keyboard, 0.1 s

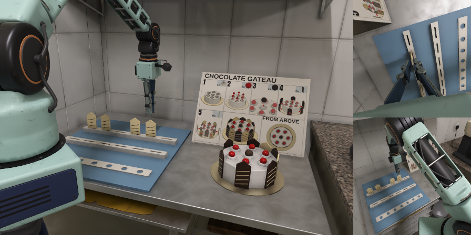R -97 306 972, 1 100 1, -30 1 -95, 12. Base. Camera 1251, 1 33 94, 100 -2 0

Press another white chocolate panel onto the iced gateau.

> f5
